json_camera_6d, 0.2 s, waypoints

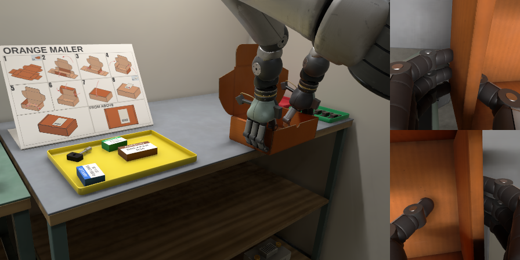R 340 -15 1123, -13 80 59, 76 -30 58, 51, tips 0 -35 144, 23 34 146, 0 34 146, -23 33 146. L 197 38 942, 5 87 49, 76 -35 54, 4, tips 0 12 143, 23 -10 144, 0 -10 144, -23 -10 144. Base. Camera 367, 5 -94 -33
{"right": {"position": [0.340, -0.015, 1.123], "rotation": [-0.637, -0.522, 0.567, 0.760, -0.298, 0.578], "gripper": 0.051, "thumb": [0.000, -0.035, 0.144], "index": [0.023, 0.034, 0.146], "middle": [0.000, 0.034, 0.146], "ring": [-0.023, 0.033, 0.146]}, "left": {"position": [0.197, 0.038, 0.942], "rotation": [-0.646, -0.348, 0.680, 0.762, -0.352, 0.544], "gripper": 0.004, "thumb": [0.000, 0.012, 0.143], "index": [0.023, -0.010, 0.144], "middle": [0.000, -0.010, 0.144], "ring": [-0.023, -0.010, 0.144]}, "base": [0.000, 0.000, 0.000]}

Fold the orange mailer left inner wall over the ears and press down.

{"right": {"position": [0.341, -0.003, 1.127], "rotation": [-0.643, -0.513, 0.568, 0.758, -0.323, 0.567], "gripper": 0.060, "thumb": [0.000, -0.043, 0.146], "index": [0.023, 0.034, 0.146], "middle": [0.000, 0.034, 0.146], "ring": [-0.023, 0.034, 0.146]}, "left": {"position": [0.198, 0.038, 0.942], "rotation": [-0.647, -0.347, 0.679, 0.748, -0.465, 0.474], "gripper": 0.000, "thumb": [0.000, -0.005, 0.134], "index": [0.023, 0.000, 0.140], "middle": [0.000, 0.000, 0.140], "ring": [-0.023, 0.000, 0.140]}, "base": [0.000, 0.000, 0.000]}
